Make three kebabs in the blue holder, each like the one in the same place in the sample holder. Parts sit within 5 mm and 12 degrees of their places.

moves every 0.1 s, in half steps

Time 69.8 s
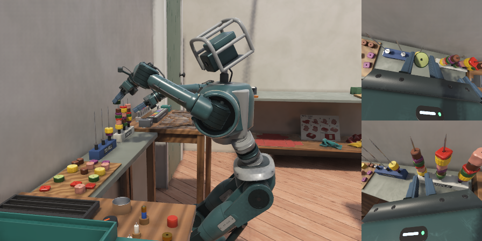C513 R435584693416550480478501597016e549559736 L419566650433573514519499598036e465527567

L467502507
L455504509
L453504509
L459504508
L473504505
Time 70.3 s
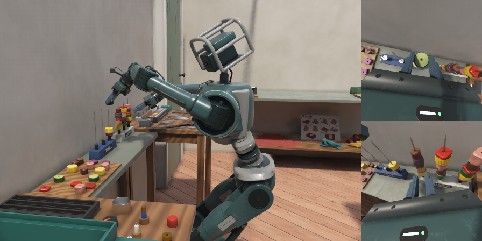C513 R435584693416550480478501597016e549559736 L408567652433573514519499598036e465531571

L488506503
L494510501
L498516502
L500524500
L500538500
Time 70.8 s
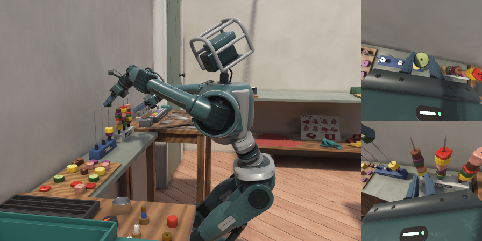C513 R435584693416550480478501597016e549559736 L407570652433573514519499598036e464533572

L500552498
L498572498
L498584500
L500586500
L502576500
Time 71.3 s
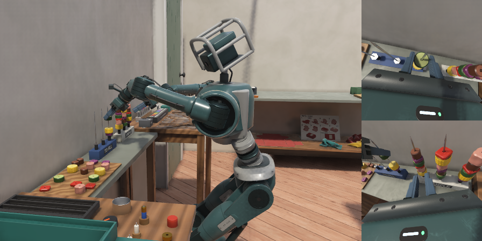C513 R435584693416550480478501597016e549559736 L407589652433573514519499598036e461541571

L500554500
L500534500
L500516500
hold
L500500500
hold
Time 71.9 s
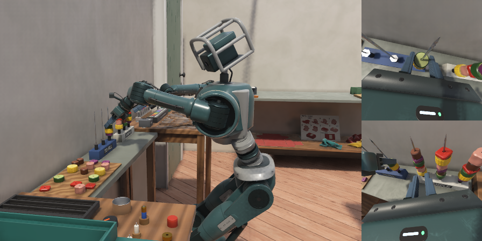C513 R435584693416550480478501597016e549559736 L407597652433573514520499598036e460545572

L500500500500500500509
hold
hold
hold
L504498500
L523496496
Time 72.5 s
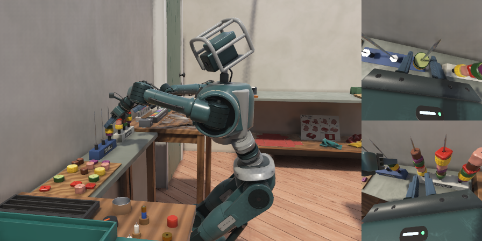C513 R435584693416550480478501597016e549559736 L407597652433573514520499598045e460545572

L543494490
L558492482
L559494470
L537498450500496500500e496472457
L510504429500492500500e492482443
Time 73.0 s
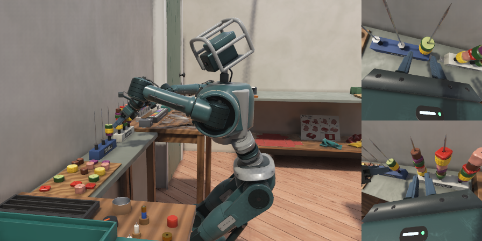C513 R435584693416550480478501597016e549559736 L419596645433573514519499598045e459539564

L486508406500492500500e490490425
L471514392498492498500
L466514384498490498500
L466514386500490500500
L464514386500490500500e506502406
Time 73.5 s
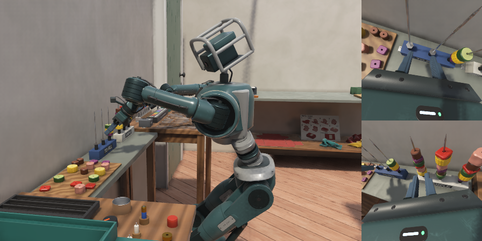C513 R435584693416550480478501597016e549559736 L413599618432573508511499599045e457539541

L464514386500492500500e512504409
L464512386498492500500e518506409
L464514388498490500500e521512416
L461514389500490500500e524512420
L462514387500490498500e528514423
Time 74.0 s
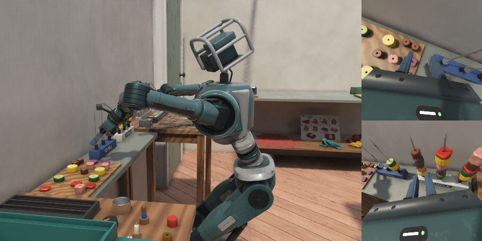C513 R435584693416550480478501597016e549559736 L403602589432573503503499600045e462541518

L460514385500490500500e532514425
L460514387500492500500e533518431
L459514389500492500500e533518439
L459516389500490500500e532518447
L460516387500490500500e531516453
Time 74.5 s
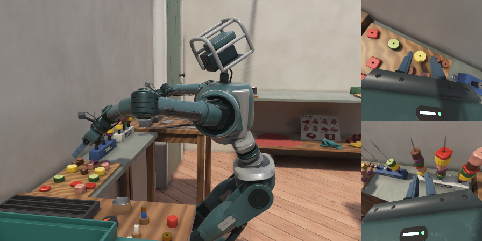C513 R435584693416550480478501597016e549559736 L392606559432573497495499600045e470545501

L462514387500492500500
L462512387500492500500
L461516391500490498500
L463516398500490500500e516510482
L467516408500492500500
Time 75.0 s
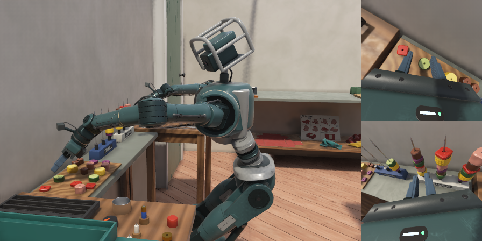C513 R435584693416550480478501597016e549559736 L381610531433574492487499599045e476549492

L475514427500494500500
L481512448500496500500
L487510467
L492506479
hold
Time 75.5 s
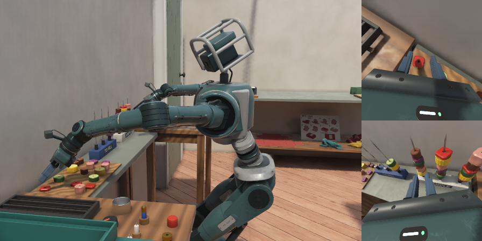C513 R435584693416550480478501597016e549559736 L377613518433574490484499599045e478552490

hold
hold
hold
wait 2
L500520500498498500497
L500540498498496502500
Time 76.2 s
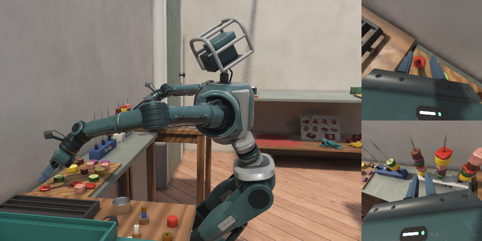C513 R435584693416550480478501597016e549559736 L377614518433573489483500599042e477552490

L500546498
L500538498
L500522500
L500510500
L500500500500500500497
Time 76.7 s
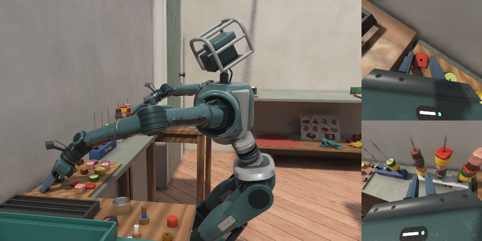C513 R435584693416550480478501597016e549559736 L377623518433573488482500598042e476555491

hold
hold
hold
hold
L500500500500500500497
hold
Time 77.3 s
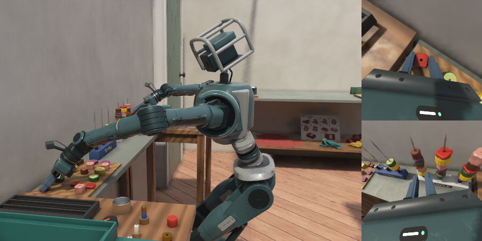C513 R435584693416550480478501597016e549559736 L377622518433573488482500598036e476555491

L500500500500500500497
hold
L500500500500500500497
hold
hold
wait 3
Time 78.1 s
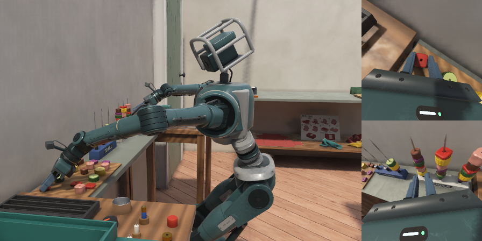C513 R435584693416550480478501597016e549559736 L377622518433573488482500598032e476555491

L500476500
L502452504e509478495
L508438521500502500500e508470497
L517442544500504500500
L526452575500506500500
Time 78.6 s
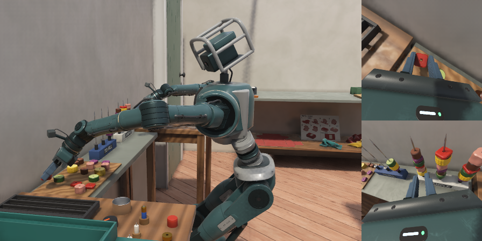C513 R435584693416550480478501597016e549559736 L379612522433573489484500599032e478550490

L534456600500508500500
L538460613500508500500
L540460615500510500500e479472530
L540462613500510500500e476466538
L540462615500510498500
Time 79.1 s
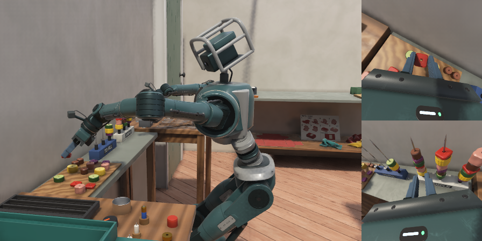C513 R435584693416550480478501597016e549559736 L389601550432573494491500600032e474544497

L540462615500508498500
L542460615500510500500
L542460615500510500500e474464560
L540460613500510500500e475462566
L540460617500510500500e474466574
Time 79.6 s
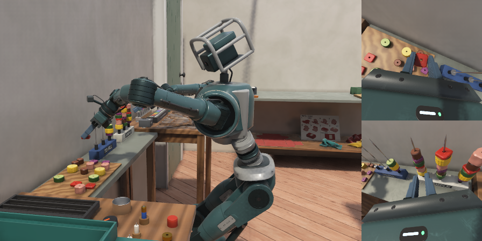C513 R435584693416550480478501597016e549559736 L400590580432573500500500600032e466535512

L538462615502510500500e478470576
L536462616502510500500
L534460616500510500500
L532460616500510500500
L530460618500510500500
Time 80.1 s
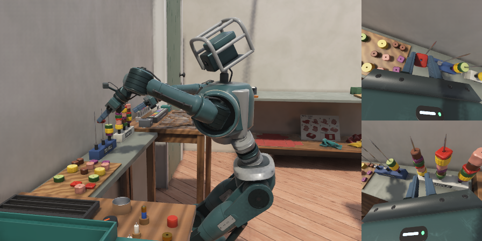C513 R435584693416550480478501597016e549559736 L409580610432573506508500600032e462529533

L528460620500510500500e502478599
L526462617500510500500e508480599
L524460615502510500500
L523464607502508500500
L517472584500506500500
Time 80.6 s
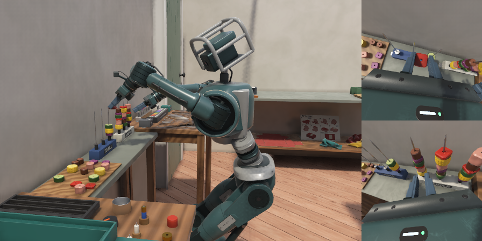C513 R435584693416550480478501597016e549559736 L416570640433573512516499599032e464525559

L514480562500506500500
L508486539
L504492523
L501496512
hold
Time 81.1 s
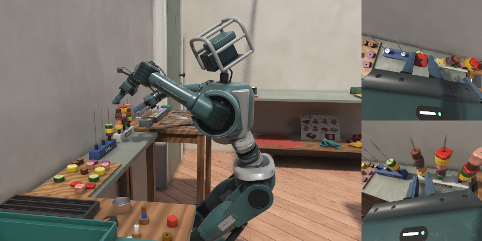C513 R435584693416550480478501597016e549559736 L418567650433573513519499598032e466525568

L500500500
hold
hold
L484500502500502500500
L469502505
L457506508
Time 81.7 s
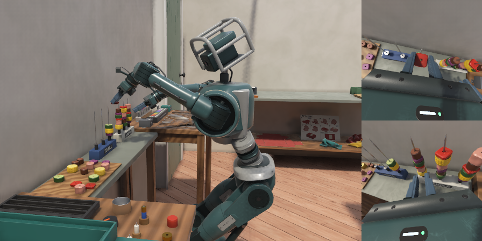C513 R435584693416550480478501597016e549559736 L415567650433573514520499598032e466526569

L455506507
L461504506
L475502505502500502500
L488506503
L494510501
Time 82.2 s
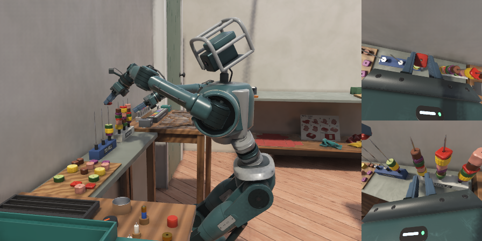C513 R435584693416550480478501597016e549559736 L407568652433572514520499598032e465530572

L498516500
L500526500
L500544498
L498564498
L500584500
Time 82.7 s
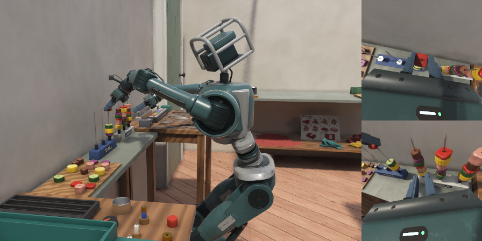C513 R435584693416550480478501597016e549559736 L407578652433572514520499598032e463533571

L500590500
L500574500
L500546500
L500522500
hold
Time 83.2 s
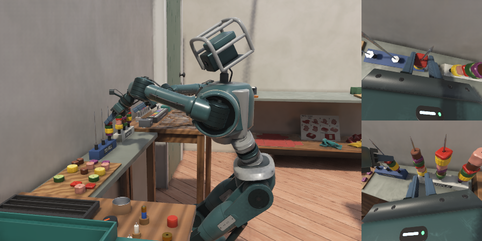C513 R435584693416550480478501597016e549559736 L407593652433573515520499598032e461540571

hold
hold
L500500500500500500509
hold
hold
hold
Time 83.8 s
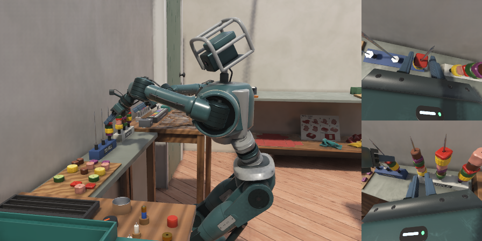C513 R435584693416550480478501597016e549559736 L407593652433573515520499598041e461540571

L514498497
L537494494
L556492484e504468480
L565492473
L550496449
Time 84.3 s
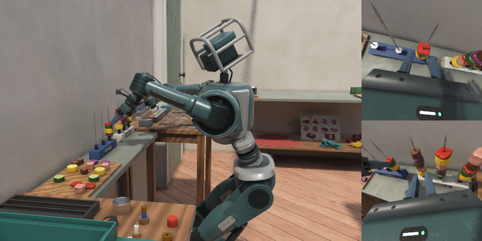C513 R435584693416550480478501597016e549559736 L417592648433572515520499598041e461535567

L520500426
L492508401
L478510385
L473512378
L471512376e508500386
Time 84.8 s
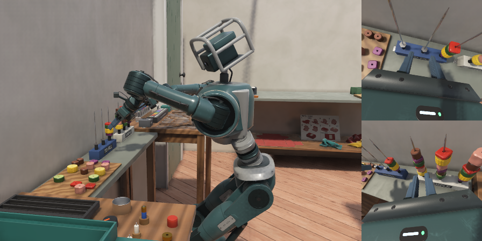C513 R435584693416550480478501597016e549559736 L416594623433573515520498598041e459533542

L471514376498498500500e516502389
L473512376e524506390
L473512374e530514389
L473514376e537520393
L472528380e541526400
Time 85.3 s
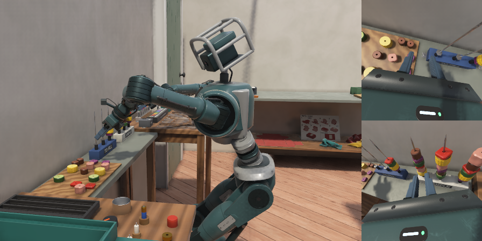C513 R435584693416550480478501597016e549559736 L409597591433573514519499598041e465536513

L474544387
L475556393
L476562401
L479554413498500498500e531530453
L485536432e528522463
